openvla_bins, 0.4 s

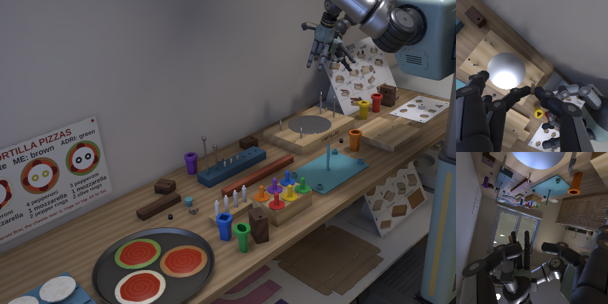R 419 -389 2048, -33 71 -62, 93 34 -10, 28, tips 0 -24 129, 23 102 129, 0 22 131, -23 103 129. L 363 -393 1997, -16 69 70, 23 -66 71, 3, tips 0 12 144, 23 -77 145, 0 -9 146, -23 -78 145. Base. Camera 949, -8 -88 -47

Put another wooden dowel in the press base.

176 100 156 182 206 133 58 128 128 128 128 128 128 128 128 128 128 128 128 104 194 111 106 89 84 0 128 128 128 128 128 128 128 128 128 128 128 128 128 128 128
